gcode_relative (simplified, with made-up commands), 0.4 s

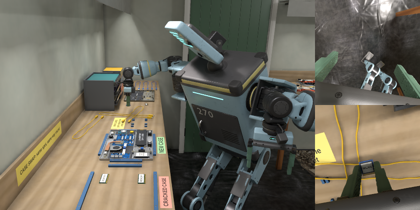R 91 -713 71, 0 -1 -100, -65 -76 1, 25. L 333 389 152, 0 0 -100, 47 -88 0, 110. Base. Camera 1143 752 591, -64 -71 -28, -75 66 1

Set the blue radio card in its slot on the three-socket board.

T1 G91 G1 X63.1 Y72.1 Z9.7 A0.0 B0.0 C0.0 S22.0
